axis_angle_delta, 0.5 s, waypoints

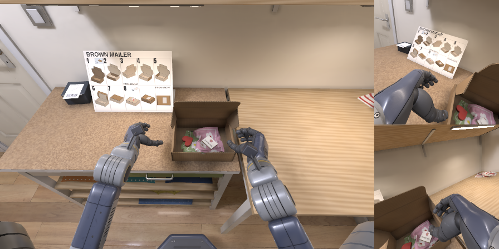R 423 -157 1017, 66 45 -59, 65 -74 16, 30, tips 15 24 124, 21 70 126, 4 69 125, -13 70 121, -27 72 110. L 475 125 964, 49 -57 -66, -76 -65 -1, 74, tips 15 -3 124, 21 -91 125, 4 -91 125, -13 -92 122, -27 -91 109. Base. Head 0 51. Camera 106 0 1480, 63 0 -78, 0 -100 0

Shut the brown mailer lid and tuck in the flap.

right position: 3.6 5.1 6.5; rotation: -0.93 -0.09 0.37 31.0; gripper: 3.1; thumb: 0.0 0.0 0.0; index: 0.0 0.0 0.0; middle: 0.0 0.0 0.0; ring: 0.0 0.0 0.0; little: 0.0 0.0 0.0
left position: 5.1 3.5 1.6; rotation: 0.79 0.09 -0.60 32.5; gripper: 7.4; thumb: 0.1 0.1 0.0; index: 0.0 0.0 0.0; middle: 0.0 0.0 0.0; ring: 0.0 -0.1 0.0; little: 0.0 -0.3 -0.1
base: 0.0 0.0 0.0
head: 0.0 -0.2
